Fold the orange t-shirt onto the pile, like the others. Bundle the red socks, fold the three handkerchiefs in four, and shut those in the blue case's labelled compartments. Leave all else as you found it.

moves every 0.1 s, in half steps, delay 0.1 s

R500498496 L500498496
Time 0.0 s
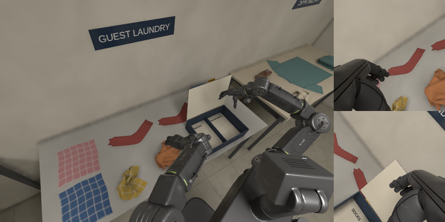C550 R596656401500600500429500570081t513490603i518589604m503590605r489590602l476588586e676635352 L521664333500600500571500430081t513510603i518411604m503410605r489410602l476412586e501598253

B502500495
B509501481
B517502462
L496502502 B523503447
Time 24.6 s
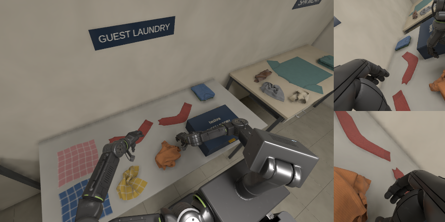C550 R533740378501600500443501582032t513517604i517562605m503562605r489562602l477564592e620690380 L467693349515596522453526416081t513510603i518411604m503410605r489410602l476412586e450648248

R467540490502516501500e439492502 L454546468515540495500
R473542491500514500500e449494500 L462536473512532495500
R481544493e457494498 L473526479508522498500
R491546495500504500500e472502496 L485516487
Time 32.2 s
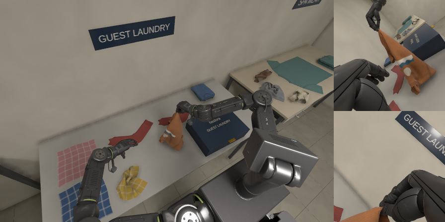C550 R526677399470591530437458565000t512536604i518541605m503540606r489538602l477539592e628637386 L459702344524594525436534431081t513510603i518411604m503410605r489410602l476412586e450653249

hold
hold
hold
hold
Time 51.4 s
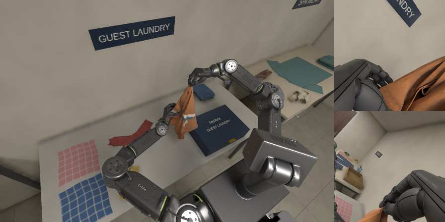C550 R537624400443582489420442484000t511538603i518540605m503541606r489538602l477539592e640636383 L524672400586510549550500413051t513492605i518429606m503429605r490428602l477427592e459652298

L501500494m500505500r500505500
L502498492t500496500i500505500m500505500r500505500l500503500
Lt500496500i500505500m500505500r500505500l500504500
L503498495t500496500i500506500m500505500r500505500
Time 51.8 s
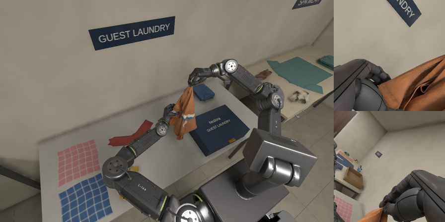C550 R537624400443582489420442484000t511538603i518540605m503541606r489538602l477539592e640636383 L524672400586510549550500413040t513487605i517434606m503435605r490434602l477431592e459652297

L503498495t500496500i500506500m500505500r500505500l500503500
Lt500496500i500506500m500505500r500505500l500504500
L501498494t500495500i500506500m500505500r500505500
L501498494t500495500i500506500m500505500r500505500l500504500
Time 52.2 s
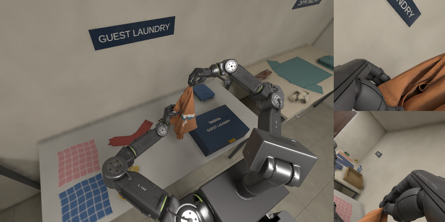C550 R537624400443582489420442484000t511538603i518540605m503541606r489538602l477539592e640636383 L525672399586510549550500413029t513483605i517442606m503441605r490440602l477436592e459652297

L501498494t500495500i500506500m500505500r500505500l500504500
L501498494t500495500i500506500m500505500r500505500l500504500
L501498494t500495500i500506500m500505500r500505500l500505500
L503498495t500495500i500506500m500505500r500505500l500505500
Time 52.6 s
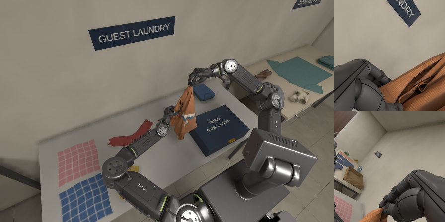C550 R537624400443582489420442484000t511538603i518540605m503541606r489538602l477539592e640636383 L525672399586510549550500413015t513477605i517450606m504448605r490447602l477441592e458652297

Lt500494500i500507500m500505500r500505500l500506500
Lt499494500i500507499m500505500r500505500l500506500
Lt499494500i500507499m500506500r500505500l500506500
Lt500494500i500506498m500506500r500506500l500506500
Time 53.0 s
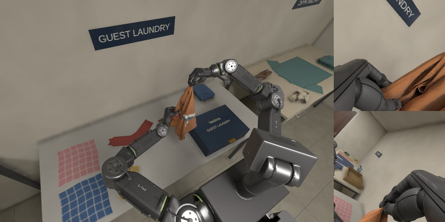C550 R537624400443582489420442484000t511538603i518540605m503541606r489538602l477539592e640636383 L525672399586510549550500413004t513471605i518456606m504454606r490453602l477448592e458652297

Lt500492499m500506499r500506500l500506500
Lt500496499i500503499m500507499r500506500l500506500
Lt502477491i498511495m500506496l501507499
Lt505461479i497520489m501510493
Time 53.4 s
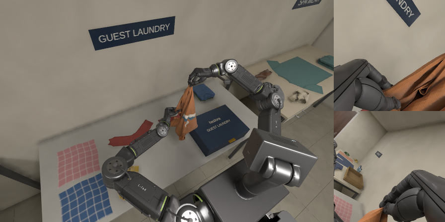C550 R537624400443582489420442484000t511538603i518540605m503541606r489538602l477539592e640636383 L525672399586510549550500413001t512472606i518459605m503458606r489460603l476455592e458652297

Lt509450466i497527483m502513491
hold
Lt509453466
Lr500501500
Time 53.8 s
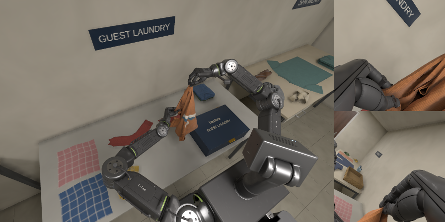C550 R537624400443582489420442484000t511538603i518540605m503541606r489538602l477539592e640636383 L525672399586510549550500413000t512467605i518458606m502458605r490461603l477460591e458652297

Lt508456467
hold
hold
hold
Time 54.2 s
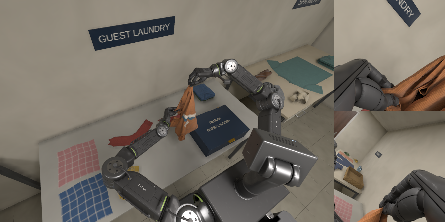C550 R537624400443582489420442484000t511538603i518540605m503541606r489538602l477539592e640636383 L525672399586510549550500413000t512466605i518458606m502458605r490462603l477460591e458652297

hold
hold
hold
hold
hold
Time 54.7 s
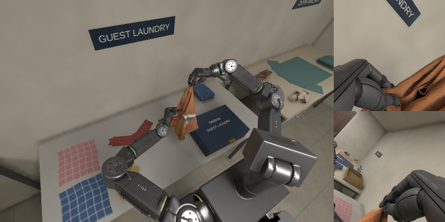C550 R537624400443582489420442484000t511538603i518540605m503541606r489538602l477539592e640636383 L525672399586510549550500413000t512466605i518458606m502458605r490462603l477460591e458652297

hold
hold
hold
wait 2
R501502498500498500500 L487488486499502502500
